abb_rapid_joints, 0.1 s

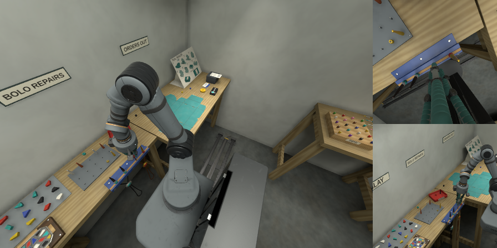R joints 58 -80 14 137 -13 24 12, 417 -36 933, 15 2 -99, 18 -98 1, 16. Torso joints 766. Base. Camera -19 102 1597, 33 -57 -75, -86 -50 0
MoveAbsJ [58.2,-80.1,14.1,137.3,-12.8,23.6,11.9], vmax, fine, tool0;
g_MoveTo 16.2;
Set_torso [765.9];
Set_base [0.0,0.0,0.0];

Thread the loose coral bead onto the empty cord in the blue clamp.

MoveAbsJ [62.9,-85.1,18.6,135.2,-12.9,20.6,13.9], vmax, fine, tool0;
g_MoveTo 11.9;
Set_torso [764.9];
Set_base [0.1,-0.1,0.0];
